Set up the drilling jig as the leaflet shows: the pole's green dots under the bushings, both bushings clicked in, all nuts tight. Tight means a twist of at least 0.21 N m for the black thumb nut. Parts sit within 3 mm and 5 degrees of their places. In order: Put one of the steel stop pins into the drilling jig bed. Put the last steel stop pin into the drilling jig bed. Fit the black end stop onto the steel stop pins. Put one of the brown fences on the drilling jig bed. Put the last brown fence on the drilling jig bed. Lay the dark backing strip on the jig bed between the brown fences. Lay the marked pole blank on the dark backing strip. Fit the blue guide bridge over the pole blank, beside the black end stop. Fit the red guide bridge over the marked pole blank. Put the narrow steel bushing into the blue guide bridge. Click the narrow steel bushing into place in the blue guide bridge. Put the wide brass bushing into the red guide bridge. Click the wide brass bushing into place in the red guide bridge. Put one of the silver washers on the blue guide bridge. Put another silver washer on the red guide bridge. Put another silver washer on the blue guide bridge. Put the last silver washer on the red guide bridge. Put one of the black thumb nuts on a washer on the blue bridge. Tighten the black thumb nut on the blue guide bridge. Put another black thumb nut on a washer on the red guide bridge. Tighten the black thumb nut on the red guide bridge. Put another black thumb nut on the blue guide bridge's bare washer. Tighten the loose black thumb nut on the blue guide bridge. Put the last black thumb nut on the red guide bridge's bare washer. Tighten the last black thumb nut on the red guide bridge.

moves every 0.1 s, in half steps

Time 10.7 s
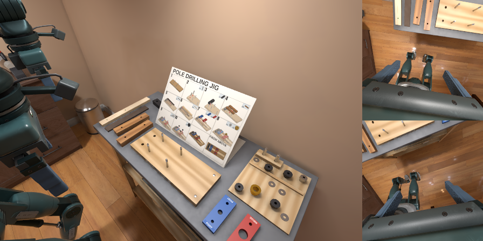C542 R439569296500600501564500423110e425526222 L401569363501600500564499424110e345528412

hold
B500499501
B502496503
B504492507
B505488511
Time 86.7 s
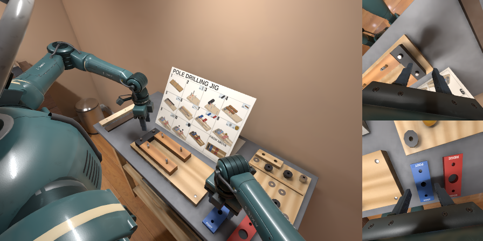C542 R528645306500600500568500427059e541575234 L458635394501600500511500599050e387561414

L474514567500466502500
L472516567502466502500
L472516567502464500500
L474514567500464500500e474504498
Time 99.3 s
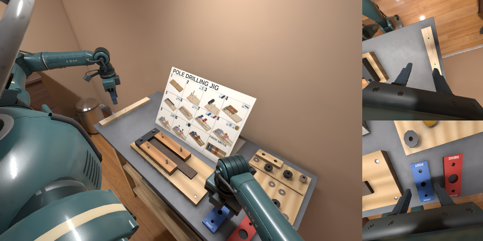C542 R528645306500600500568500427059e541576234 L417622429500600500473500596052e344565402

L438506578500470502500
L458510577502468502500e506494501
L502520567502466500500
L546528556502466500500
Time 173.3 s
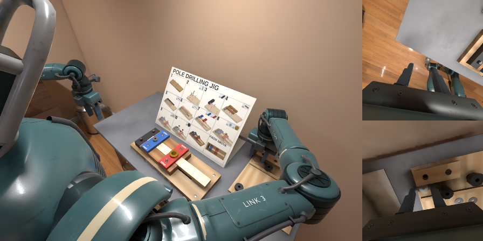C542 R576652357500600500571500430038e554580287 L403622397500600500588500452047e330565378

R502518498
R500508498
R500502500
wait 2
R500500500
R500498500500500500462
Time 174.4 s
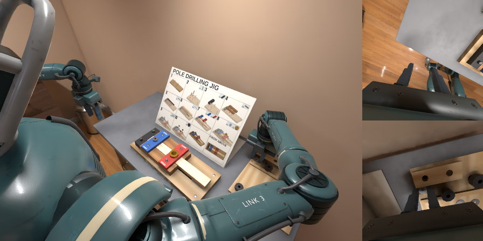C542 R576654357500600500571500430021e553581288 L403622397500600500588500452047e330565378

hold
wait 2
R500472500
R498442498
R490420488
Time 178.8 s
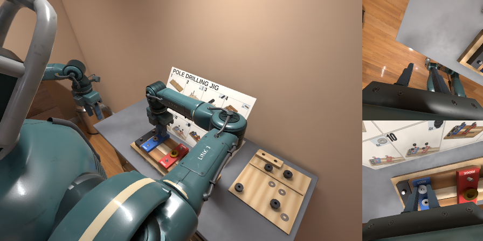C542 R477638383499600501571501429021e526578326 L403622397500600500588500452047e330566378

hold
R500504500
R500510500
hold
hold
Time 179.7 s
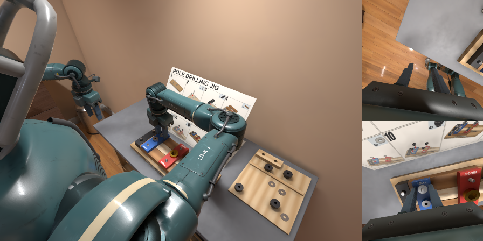C542 R477639383499600501571501429030e526578326 L403622397500600500588500452047e330566378

hold
hold
hold
R507474497500500500497
R518452491
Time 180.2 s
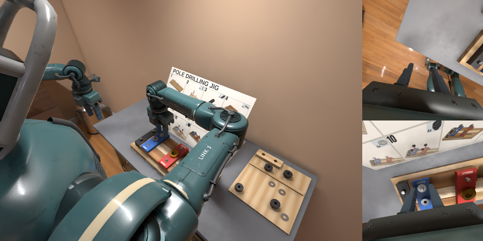C542 R478635383499600501571501429030e526577326 L403622397500600500588500452047e330566378

R548462475
R579486461
R594498454498498500500
R594500452
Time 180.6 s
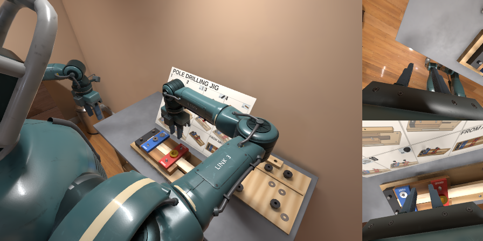C542 R495632374499600501571501430030e538575315 L403622397500600500588500452047e330566378

R594500454
R594502454
R594502452
R596502454
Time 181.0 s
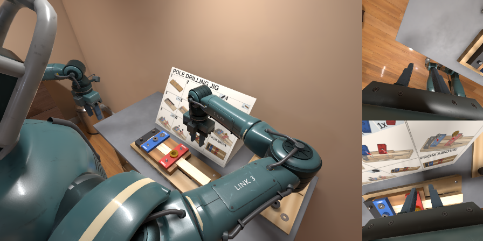C542 R516632363499600501571501430030e550574299 L403622397500600500588500452047e330566378

R594502454e531492428
R594502454e527488425
R594502454
R594502454
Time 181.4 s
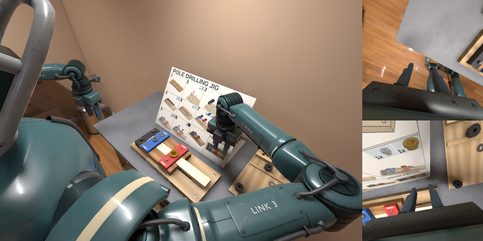C542 R537633352499600500571501430030e556573282 L403622397500600500588500452047e330565378

R596500454
R596502456
R596502454498500498500
R594502454
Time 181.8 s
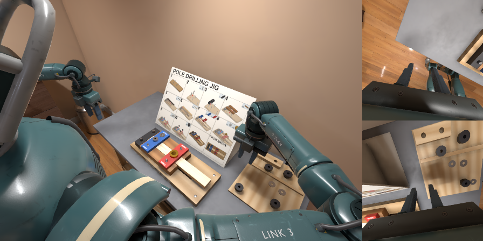C542 R559633342500600500571500430030e558572269 L403622397500600500588500452047e330565378

R594502454
R592504455
R581522462
R561540471
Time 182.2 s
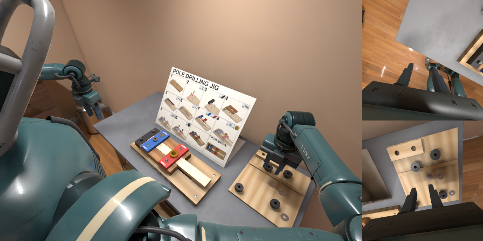C542 R577636332500600500571500430030e558573261 L403622397500600500588500452047e330565378

R535550483
R513548494
R502530500
hold
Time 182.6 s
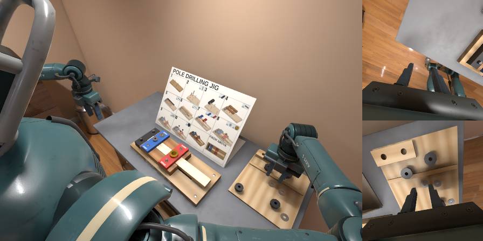C542 R581645331500600499571500430030e558576261 L403622397500600500588500452047e330565378

R500500500
hold
hold
R500500500500498500500
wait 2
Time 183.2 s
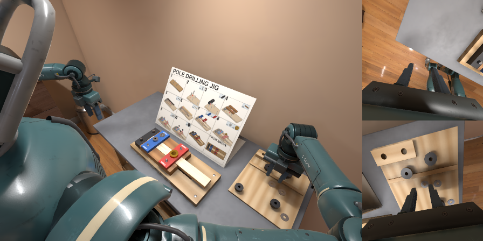C542 R581645330500600500572499431030e558576261 L403622397500600500588500452047e330565378

R503520494502502500500e500500498
R503538490e500502498
R503542492
R501536496
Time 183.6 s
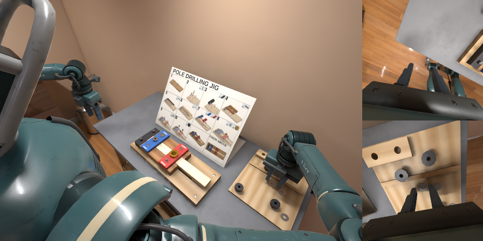C542 R581651329500600500571500430030e558576261 L403622397500600500588500452047e330565378

R500522498
hold
R500502500
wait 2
R500500500
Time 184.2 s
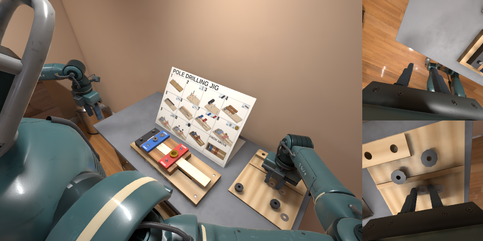C542 R581654329500600500571500430030e558577261 L403622397500600500588500452047e330565378

R500500500500500500470
hold
hold
hold
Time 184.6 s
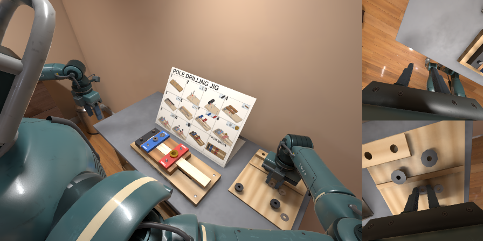C542 R581653329500600500571500430021e558577261 L403622397500600500588500452047e330565378

hold
hold
R496476501
R485454506
R457454518
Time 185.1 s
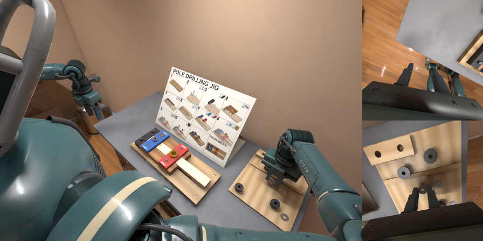C542 R579647330501600501571500430021e558576260 L403622397500600500588500452047e330565378

R427468529
R412476535
R409478537
R410480535500502502500
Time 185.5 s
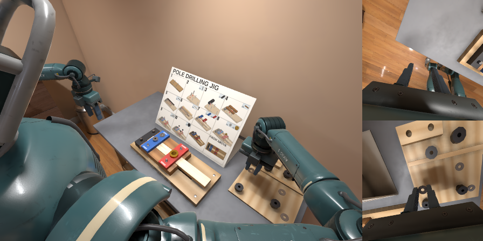C542 R559642338501600500571500430021e558575263 L403622397500600500588500452047e330565378

R410482535
R410482535
R410480535e497490546
R410480535e494492552
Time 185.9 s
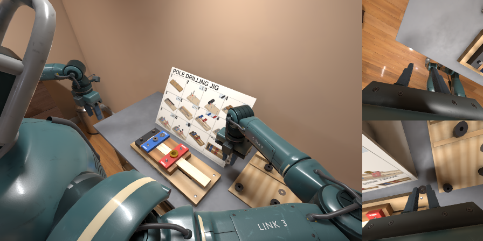C542 R539637346500600500571500429021e558574273 L403622397500600500588500452047e330565378

R410480535e489500559
R412482535e486498563
R412482535
R410480535
